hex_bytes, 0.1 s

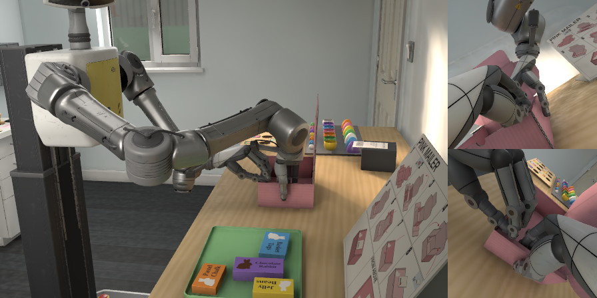R 151 466 1163, 0 100 -3, 16 3 99, 10, tips 17 39 134, 25 65 135, 7 65 134, -11 65 131. L 96 428 1184, 74 66 -16, -65 75 12, 0, tips 19 -52 130, 26 -63 136, 7 -61 136, -11 -62 131. Base. Camera 1347, -1 28 96, 100 3 0

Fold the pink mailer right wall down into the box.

8077FB801800800800E2D7F87E27FC7FB8148008008247FC80081B8017FA804804800800800A1780080C7F5800800800800800800800800800800800800
